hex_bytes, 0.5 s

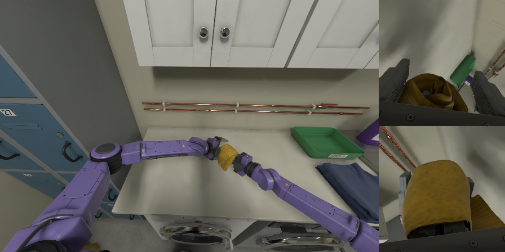R 193 541 413, -61 21 77, -13 93 -35, 12. L 179 549 455, 72 55 41, 34 -80 49, 94. Base. Head 11 40. Camera 674, 0 64 77, 100 0 0

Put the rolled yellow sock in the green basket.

80080080080080180ADE47797E683278A8077F1008800800800800800
